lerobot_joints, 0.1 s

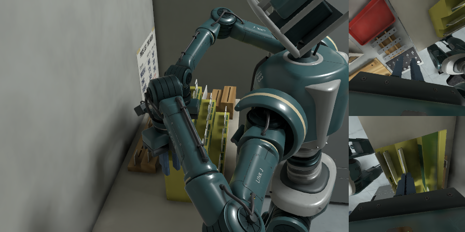R joints 109 -9 -101 89 109 -79 164, 342 123 240, 2 -4 -100, 94 33 0, 2. L joints 94 102 -57 135 117 -116 -167, 222 382 350, 0 0 -100, -43 -90 0, 20. Torso joints 487. Base. Camera -130 909 922, 44 -70 -56, -86 -50 -6
{"right_j1.pos": 109.3, "right_j2.pos": -8.7, "right_j3.pos": -101.2, "right_j4.pos": 89.0, "right_j5.pos": 109.0, "right_j6.pos": -79.4, "right_j7.pos": 164.2, "right_grip.pos": 2, "left_j1.pos": 93.6, "left_j2.pos": 101.7, "left_j3.pos": -57.0, "left_j4.pos": 134.6, "left_j5.pos": 116.9, "left_j6.pos": -115.6, "left_j7.pos": -166.7, "left_grip.pos": 18, "t1.pos": 487.2, "forward.pos": 0.0, "left.pos": 0.0, "turn_left.pos": 0.0}

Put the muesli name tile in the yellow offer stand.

{"right_j1.pos": 108.3, "right_j2.pos": -7.5, "right_j3.pos": -101.3, "right_j4.pos": 89.8, "right_j5.pos": 108.6, "right_j6.pos": -78.1, "right_j7.pos": 163.9, "right_grip.pos": 0, "left_j1.pos": 93.6, "left_j2.pos": 101.8, "left_j3.pos": -57.1, "left_j4.pos": 134.6, "left_j5.pos": 116.9, "left_j6.pos": -115.6, "left_j7.pos": -166.8, "left_grip.pos": 18, "t1.pos": 487.2, "forward.pos": 0.0, "left.pos": -0.2, "turn_left.pos": 0.0}
